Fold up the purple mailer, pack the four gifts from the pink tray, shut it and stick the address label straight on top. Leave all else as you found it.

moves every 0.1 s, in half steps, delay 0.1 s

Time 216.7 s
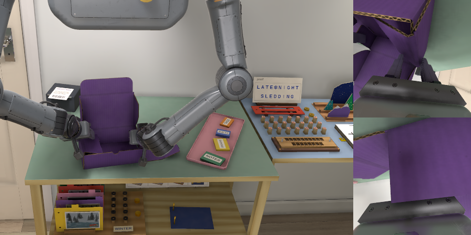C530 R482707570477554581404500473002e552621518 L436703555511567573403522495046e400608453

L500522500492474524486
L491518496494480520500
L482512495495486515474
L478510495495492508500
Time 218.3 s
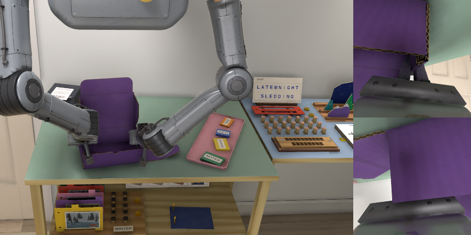C530 R482707570477553581404500473002e552621518 L432708554479570568404497473014e420610457

L498514482497494507508
L497516481494496513500
L497516481492498517500
L493506493496498517500
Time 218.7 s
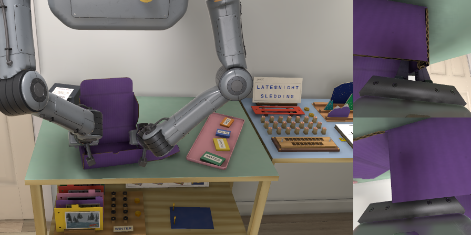C530 R482707570477553581404500473002e552621518 L433710552472570565405490471022e424611459

L490504495497498514500
L493510497
L496514498498500501500
L497516499501500497500
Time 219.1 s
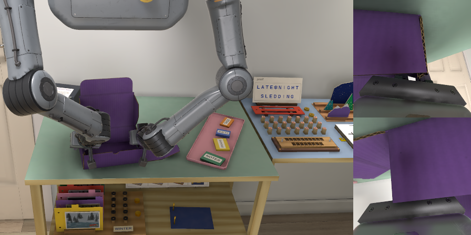C530 R482707570477553581404500473002e552621518 L432711552467569564406482470022e426611461

L497522499502500496500
L497526499
L497528499
L496528500504500502500
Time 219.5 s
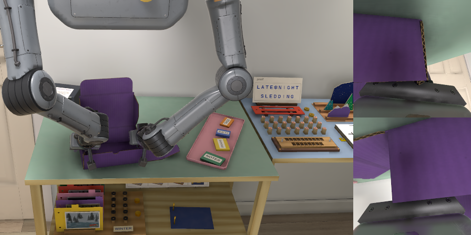C530 R482707570477553581404500473002e552621518 L432713551469572563406485471022e426612461

L496528500
hold
L495526503
hold
